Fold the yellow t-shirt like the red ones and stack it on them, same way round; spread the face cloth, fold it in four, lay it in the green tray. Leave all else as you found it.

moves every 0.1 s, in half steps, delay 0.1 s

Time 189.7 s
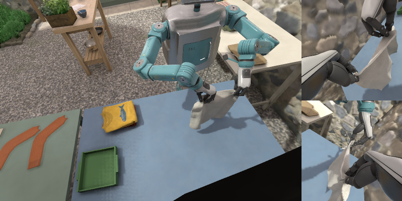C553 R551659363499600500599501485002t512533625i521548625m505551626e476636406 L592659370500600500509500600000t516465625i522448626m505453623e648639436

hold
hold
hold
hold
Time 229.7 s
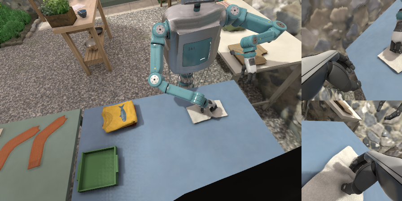C553 R574730391501600500598499522046t515515624i521576625m504574625e491674420 L630686416501600495484505599036t515479624i521428625m504427625e686649483

Rt500505500i500495500m500496500
Rt500505500i500495500m500496500
Rt500505500i500495500m500496500
Rt500505500i500495500m500496501
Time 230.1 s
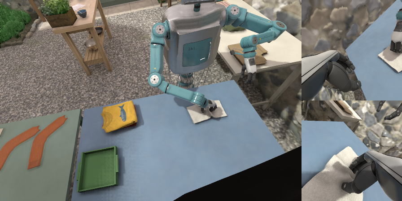C553 R574730391501600500598499522039t515517624i521572626m504570625e491674419 L630686416501600495484505599036t515479624i521428625m504427625e686649483

Rt500505500i500494500m500496501
Rt500506500i501494500m500495500
Ri501494500m500494500
Rt500506500i500493500m500494500
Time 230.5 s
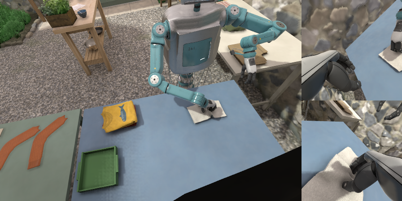C553 R574730391501600500598499522031t515520625i521567626m504566626e491674419 L630686416501600495484505599036t515479624i521428625m504427625e686649483

Rt500507500i500493500m500495500
Ri500492499m500494499
R496508500t501508499i500492499m500494499
Rt501503499i500492499m500495500
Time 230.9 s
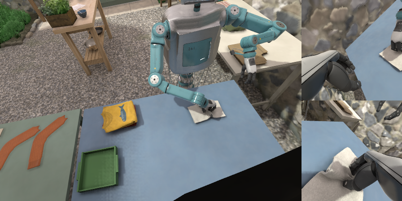C553 R574730391501600500598499522021t514524625i521560626m504559625e491674419 L630686416501600495484505599036t515479624i521428625m504427625e686649483

Ri500493499m500495500
Ri500497499m500495500
Rm500494500
R496510500m500494500
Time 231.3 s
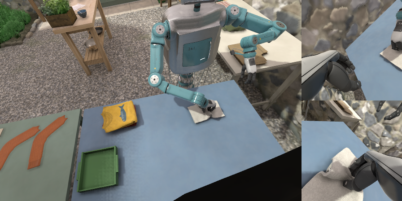C553 R574730391501600500598500522017t514524625i521556626m504555626e491674419 L630686416501600495484505599036t515479624i521428625m504427625e686649483

Rt501507499i500496499m500498499
Rt502516497i499490497m500496497
Rt503525493i499485494m500493495
Rt503527492i498484493m500491496
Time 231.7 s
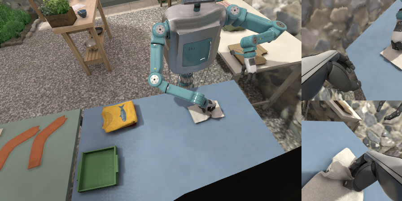C553 R574730391501600500598500522014t514525625i521554625m504553626e491674419 L630686416501600495484505599036t515479624i521428625m504427625e686649483

R498508501t503526492
Ri499485494
Ri501485494m501491496
Rt504526492i500484494m501490496
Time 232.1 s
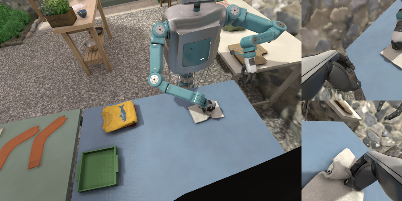C553 R574730391500600500598500522010t514528624i519552625m503552625e491674419 L629686416501600495484505599036t515479624i521428625m504427625e686649483

Rt503527491
R498510501i499484493
R497510499t504528491i501484493m502490495
hold
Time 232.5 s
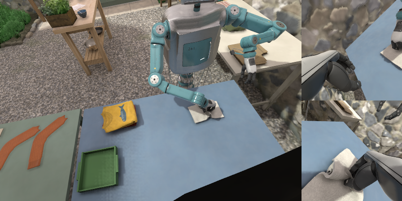C553 R574730391500600500598500522009t513528625i517550625m503551626e491674419 L629686416501600495484505599036t515479624i521428625m504427625e686649483

Rm501490495
Ri501484493
R496508502
Rm501489495
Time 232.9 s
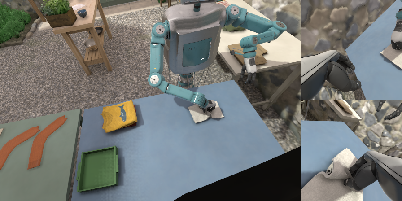C553 R574730391500600500598500522009t514528625i519551625m504551626e491674419 L630686416501600495484505599036t515479624i521428625m504427625e686649483

Ri501483493
R497510499t504529491
hold
R496510502t504530490m501489495
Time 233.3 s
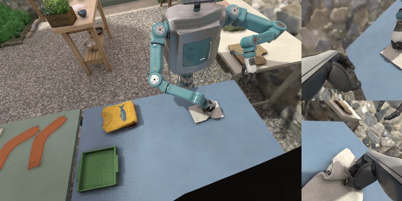C553 R574730391500600500598500522008t514527625i521549625m504551626e491674419 L630686416501600495484505599036t515479624i521428625m504427625e686649483

hold
R496508502i498483492m500488494
hold
R496510502i498483492
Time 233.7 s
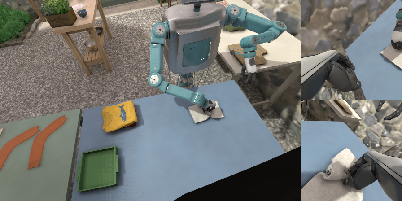C553 R574730391500600500598500522008t514527625i520549625m502550626e491674419 L630686416501600495484505599036t515479624i521428625m504427625e686649483

Rt504531490
Rm503489495
hold
hold
R496508500
Rt504532489
hold
hold
R496510500
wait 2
R497500499
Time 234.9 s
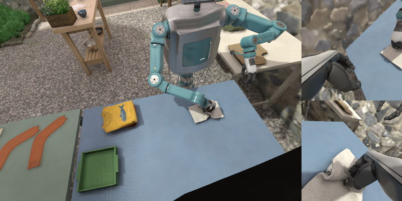C553 R574730391500600500598500522007t514527625i521549625m502549626e491674419 L630686416501600495484505599036t515479624i521428625m504427625e686649483

R496498500
R496496500
R498492501i498482492
R500488500
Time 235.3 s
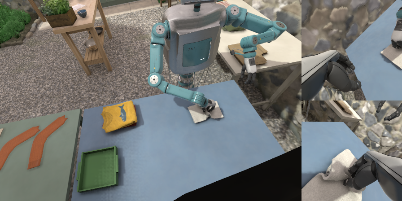C553 R574729391500600500598500522007t514527625i521549625m502549627e490674419 L630686416501600495484505599036t515479624i521428625m504427625e686649483

R502488499
R500492500
R500496500
hold
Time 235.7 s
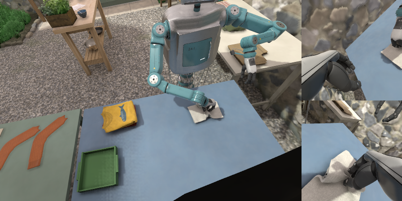C553 R574727391500600500598500522007t514527626i522548625m502549627e490673419 L630686416501600495484505599036t515479624i521428625m504427625e686649483

hold
R500486500
R500472500
R500464500
R503464501
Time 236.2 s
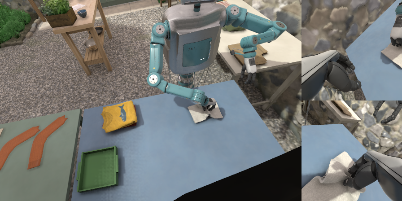C553 R574724391500600500598500522007t514527626i522548625m502549627e489672418 L630686416501600495484505599036t515479624i521428625m504427625e686649483

R502466499
R500466500
R500466500
R500468500
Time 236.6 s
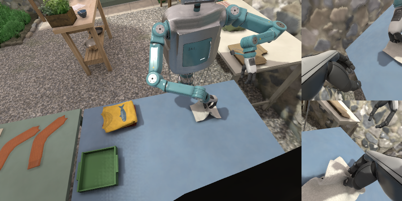C553 R574716391500600500598500522007t514527626i522548625m502549627e488670416 L630686416501600495484505599036t515479624i521428625m504427625e686649483

R500480500
R500492500
hold
hold
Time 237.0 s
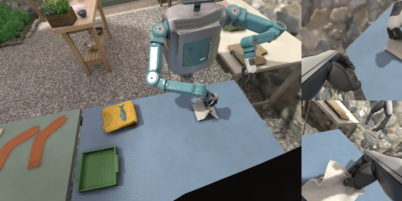C553 R574712391500600500598500522007t514527626i522548625m502549627e488668415 L630686416501600495484505599036t515479624i521428625m504427625e686649483

hold
R500484500
R497468499
R497460499
R497460499
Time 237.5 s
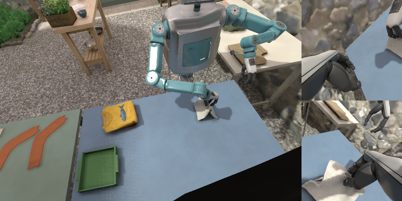C553 R574709391500600500598500522007t514527626i522548625m502549627e488667415 L630686416501600495484505599036t515479624i521428625m504427625e686649483

R497460499
R497462499
R497462499
R497462499
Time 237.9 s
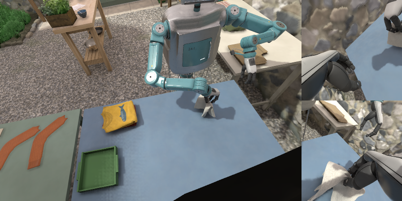C553 R573700391500600500598500522007t514527626i522548625m502549627e487664413 L630686416501600495484505599036t515479624i521428625m504427625e686649483

R497462499
R497462499502500499500
R498476501
hold
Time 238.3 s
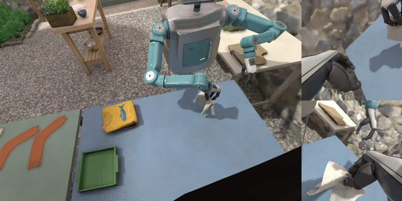C553 R572692391500600500598500522007t514527626i522548625m502549627e487660411 L630686416501600495484505599036t515479624i521428625m504427625e686649483

hold
hold
hold
hold
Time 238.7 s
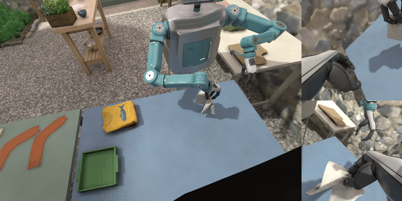C553 R572691391500600501598500522007t514527626i522548625m502549627e487660411 L630686416501600495484505599036t515479624i521428625m504427625e686649483

hold
hold
hold
hold
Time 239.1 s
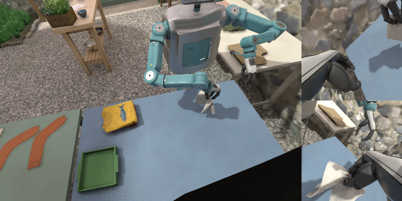C553 R572691391500600501598500522007t514527626i522548625m502549627e487660411 L630686416501600495484505599036t515479624i521428625m504427625e686649483

hold
hold
hold
hold
